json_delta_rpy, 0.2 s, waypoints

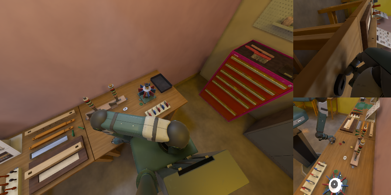R 275 326 0, 60 9 -79, -14 99 0, 30, tips 16 16 107, 16 78 108, 7 44 74. Base. Camera 5 150 978, 51 -18 -84, -33 -94 0

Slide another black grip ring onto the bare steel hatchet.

{"arm": {"position": {"x": -0.4, "y": -1.7, "z": -0.5}, "rotation": {"roll": -1.2, "pitch": 9.8, "yaw": -8.7}, "thumb": {"thumb_x": -0.7, "thumb_y": -0.8, "thumb_z": -0.3}, "index": {"index_x": 0.3, "index_y": -0.5, "index_z": -0.7}, "middle": {"middle_x": 0.0, "middle_y": 0.0, "middle_z": 0.1}}, "base": {"forward": 0.5, "left": 0.0, "turn_left": -0.1}}
